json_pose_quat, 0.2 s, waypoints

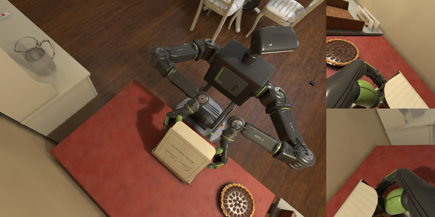R 533 -54 177, 76 41 -50, 37 -91 -18, 3, tips 15 42 123, 24 59 126, 11 60 129, -10 43 56, -22 42 51. L 528 160 177, 76 -41 -50, -37 -91 18, 4, tips 15 -41 122, 24 -60 128, 8 -60 127, -10 -43 56, -22 -42 51. Base. Camera 796 25 1005, -36 -21 -91, -66 74 10
{"right": {"position": [0.533, -0.054, 0.177], "rotation": [0.174, -0.857, -0.122, -0.470], "gripper": 0.003, "thumb": [0.015, 0.042, 0.123], "index": [0.024, 0.059, 0.126], "middle": [0.011, 0.060, 0.129], "ring": [-0.010, 0.043, 0.056], "little": [-0.022, 0.042, 0.051]}, "left": {"position": [0.528, 0.160, 0.177], "rotation": [0.172, 0.858, -0.121, 0.468], "gripper": 0.004, "thumb": [0.015, -0.041, 0.122], "index": [0.024, -0.060, 0.128], "middle": [0.008, -0.060, 0.127], "ring": [-0.010, -0.043, 0.056], "little": [-0.022, -0.042, 0.051]}, "base": [0.000, 0.000, 0.000]}

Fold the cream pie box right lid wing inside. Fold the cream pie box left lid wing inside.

{"right": {"position": [0.520, -0.046, 0.152], "rotation": [0.195, -0.845, -0.150, -0.474], "gripper": 0.000, "thumb": [0.017, 0.058, 0.116], "index": [0.021, 0.044, 0.121], "middle": [0.006, 0.041, 0.120], "ring": [-0.010, 0.044, 0.055]}, "left": {"position": [0.514, 0.151, 0.151], "rotation": [0.195, 0.846, -0.149, 0.474], "gripper": 0.000, "thumb": [0.018, -0.056, 0.116], "index": [0.020, -0.040, 0.120], "middle": [0.005, -0.043, 0.120], "ring": [-0.011, -0.044, 0.055], "little": [-0.021, -0.042, 0.051]}}
